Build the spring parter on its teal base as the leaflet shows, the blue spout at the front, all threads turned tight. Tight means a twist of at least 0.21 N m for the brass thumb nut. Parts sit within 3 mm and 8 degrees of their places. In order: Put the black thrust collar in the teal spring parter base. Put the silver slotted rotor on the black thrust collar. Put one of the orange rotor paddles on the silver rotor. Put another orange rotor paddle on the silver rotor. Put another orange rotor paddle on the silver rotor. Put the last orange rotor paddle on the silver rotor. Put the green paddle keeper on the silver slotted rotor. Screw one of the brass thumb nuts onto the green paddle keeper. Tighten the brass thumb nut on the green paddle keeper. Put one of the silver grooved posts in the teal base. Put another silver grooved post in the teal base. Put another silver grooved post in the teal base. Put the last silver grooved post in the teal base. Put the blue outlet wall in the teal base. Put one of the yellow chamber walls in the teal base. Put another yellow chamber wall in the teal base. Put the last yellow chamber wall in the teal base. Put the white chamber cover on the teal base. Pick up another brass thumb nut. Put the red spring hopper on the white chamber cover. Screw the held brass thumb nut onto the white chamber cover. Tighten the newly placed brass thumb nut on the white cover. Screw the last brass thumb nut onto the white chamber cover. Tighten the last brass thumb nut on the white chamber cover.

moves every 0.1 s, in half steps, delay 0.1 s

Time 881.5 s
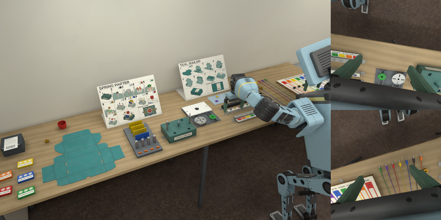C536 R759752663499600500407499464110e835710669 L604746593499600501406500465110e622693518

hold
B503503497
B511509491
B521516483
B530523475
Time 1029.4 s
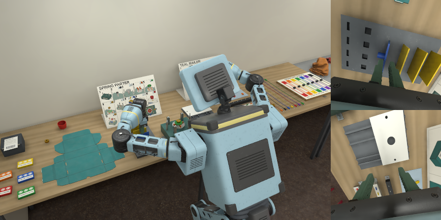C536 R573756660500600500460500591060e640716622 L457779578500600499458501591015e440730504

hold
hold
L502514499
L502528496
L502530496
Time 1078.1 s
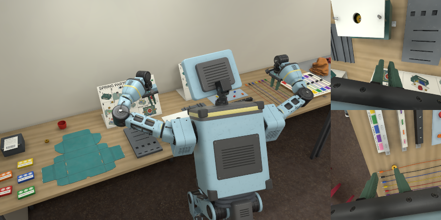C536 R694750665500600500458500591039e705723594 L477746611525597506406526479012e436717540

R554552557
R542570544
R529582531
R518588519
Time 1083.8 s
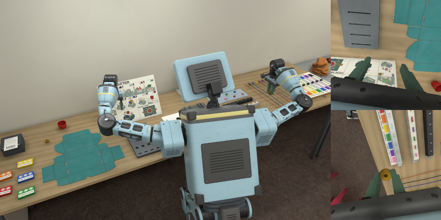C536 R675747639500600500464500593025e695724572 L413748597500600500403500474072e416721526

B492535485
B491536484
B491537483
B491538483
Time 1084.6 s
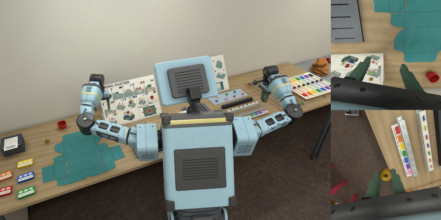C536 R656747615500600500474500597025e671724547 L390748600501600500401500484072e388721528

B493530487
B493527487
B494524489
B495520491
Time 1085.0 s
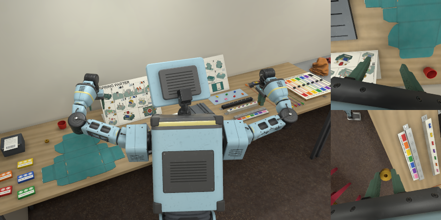C536 R650747608500600500477500597025e661724538 L384748601501600500401501488072e377721530

B496516493
B497512495
B498508497
hold
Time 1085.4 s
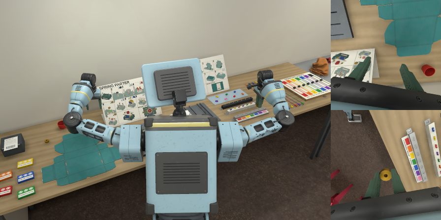C536 R646747604500600500479500598025e656724534 L380748602501600500401501489072e372721531

B499503499
B497506497
B495510495
B493515493
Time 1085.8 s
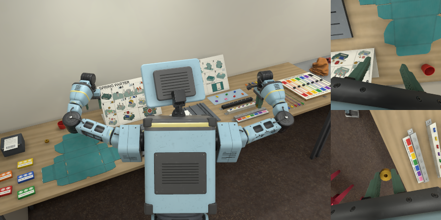C536 R644747601500600500480500598025e654724532 L378748602500600500400500490072e370721531

B490520491
B488524489
B487527487
B486530486
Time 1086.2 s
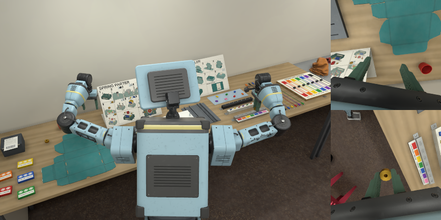C536 R638747592500600500483500598025e645724522 L372748601500600500400500493072e362721531

B484532484
B483534484
B483536483
B483536483
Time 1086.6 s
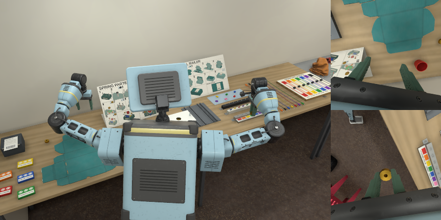C536 R628747579500600500488500599025e631724508 L363748601500600500400500498072e349721531

B482536482
B482537482
B483536483
B484534484
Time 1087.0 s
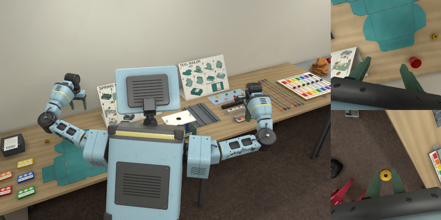C536 R617747564500600500493500600025e616724494 L353748601500600500400500504072e335721532

B485531486
B486529487
B487526488
B489522489
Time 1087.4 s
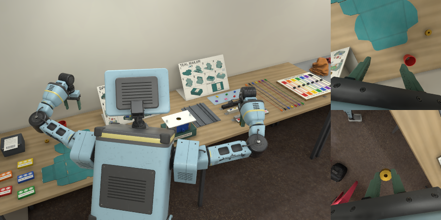C536 R607747554500600500497500600025e603724483 L345748601500600500400500508072e324721533

B491518491
B493513493
B496509496
B498505498
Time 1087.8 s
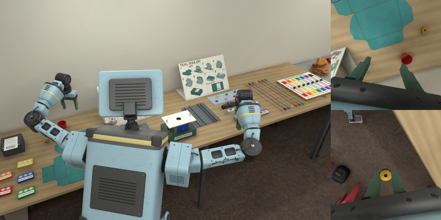C536 R602747549500600500499500600025e597724478 L341748602500600500401501510072e319721534

hold
hold
L498500501
L481508508
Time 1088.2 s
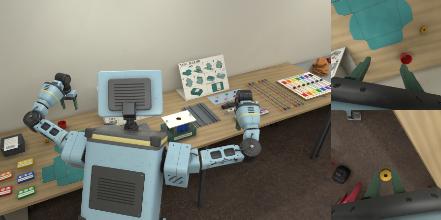C536 R602747548500600500500500600025e597724478 L341748602500600500401500510072e319721534

L461520518
L440530527
L426536535
L421542536
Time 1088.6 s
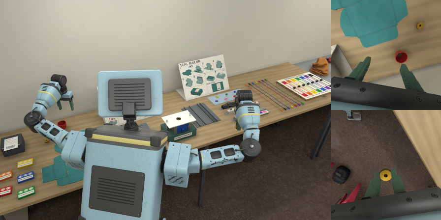C536 R602747548500600500500500600025e597724478 L329754607501600499401501510072e319723535

L425550533
L440564527501498502500
L459578519
L477586510e499518496
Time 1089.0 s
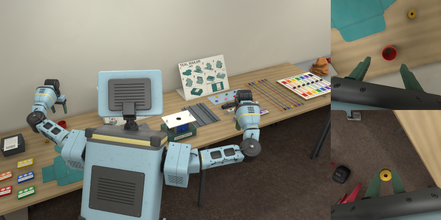C536 R602747548500600500500500600025e596724478 L315770613500600499400500509072e320726538

L492582503e495518494
L500562500e494512495
L500540500
L500518500
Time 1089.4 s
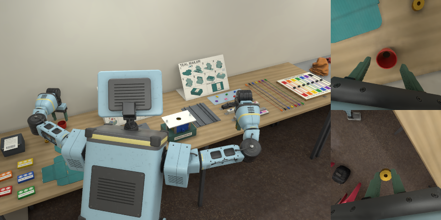C536 R602747548500600500500500600025e597724478 L314782614500600500400500509072e319729537

hold
hold
hold
L499514498
L497530500
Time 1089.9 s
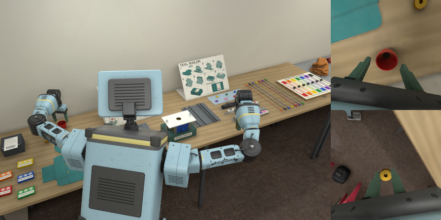C536 R602747548500600500500500600025e597724478 L314783614500600500400500509072e319729537

L497532500
L498526501
L500514500
hold
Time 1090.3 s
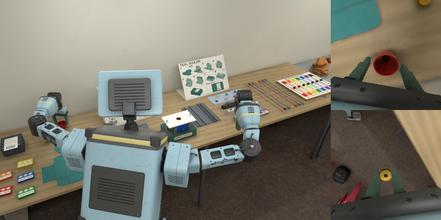C536 R602747548500600500500500600025e597724478 L314789614500600500400500509072e319731537

hold
hold
L500500500500500500480
hold
hold
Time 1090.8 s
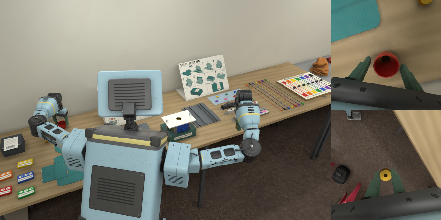C536 R602747548500600500500500600025e597724478 L314789614500600500400500509057e319731537

hold
hold
L500500500500500500495
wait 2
L500476500
L498448501
L500420500
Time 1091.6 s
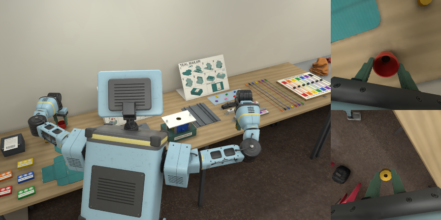C536 R602747549500600500500500600025e597724478 L314786614500600500400500509057e319729537

L501402502
L503396500
L512402499e511466511
L539418492
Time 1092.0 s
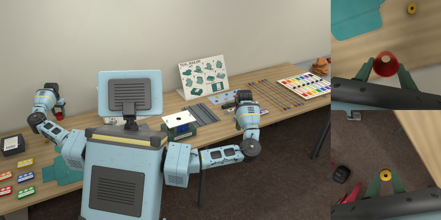C536 R602747548500600500500500600025e597724478 L314765614500600500400500509057e321724539

L570438486
L589464481
L597480481
L601488480
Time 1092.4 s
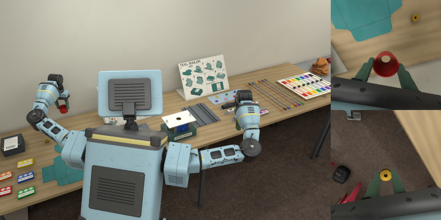C536 R602747548500600500500500600025e596724478 L333752610499600500400499509057e321722538

L601490480e507492509
L604490480e510486510
L604488480
L601488480
